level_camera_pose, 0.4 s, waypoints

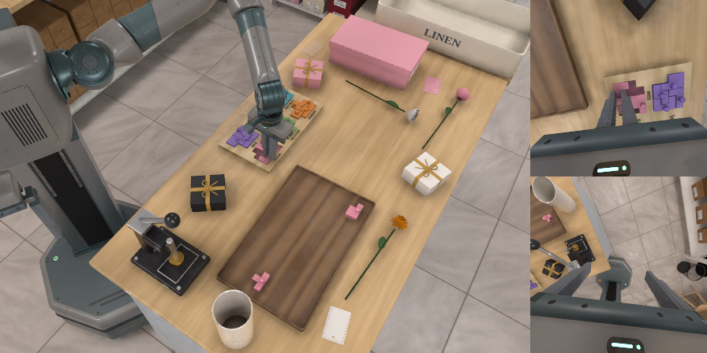R -453 740 363, 0 100 0, -89 0 -45, 128. L 12 1108 857, 0 100 0, -81 0 58, 12. Base. Camera 1142, 0 82 57, 100 0 0
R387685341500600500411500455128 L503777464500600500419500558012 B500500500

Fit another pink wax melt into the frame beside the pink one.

L503777464500600500419500558022
